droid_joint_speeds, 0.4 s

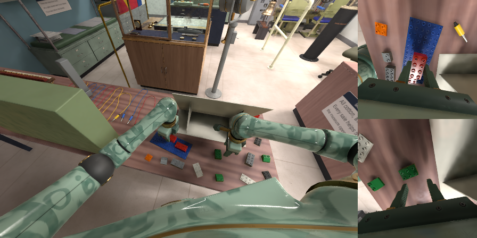R joints 25 65 -52 124 82 -96 21, 312 -304 55, 1 0 -100, 87 -49 0, 49. L joints 48 -4 -58 76 81 -129 -25, 432 -41 77, -1 1 -100, 77 -64 -1, 30. Torso joints 385. Base. Camera 124 -18 614, 60 -14 -79, -23 -97 0

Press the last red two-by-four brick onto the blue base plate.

[-0.36, 0.76, 0.12, -0.07, -0.01, 0.92, -0.94, 0.55, -0.02, -0.02, -0.02, -0.07, -0.09, 0.11, -0.10, 1.00, 0.000, 0.000, 0.000, 0.000]
